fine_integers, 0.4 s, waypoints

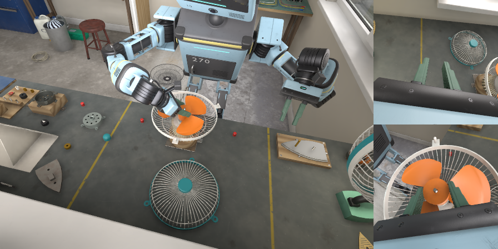R 504 -52 192, -44 57 -69, 79 62 0, 53. L 562 316 296, 69 -15 -71, -21 -98 0, 30. Base. Camera 1091 65 797, -64 -11 -76, -22 97 4
50400,-5151,19201,-10452,-21396,-4420,5263,56248,31593,29624,28112,-3015,11692,2972,0,0,0

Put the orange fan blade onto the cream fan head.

50685,-5037,18813,-7206,-22600,-3128,4284,56345,31595,29573,28105,-3198,11659,2972,-32,0,1
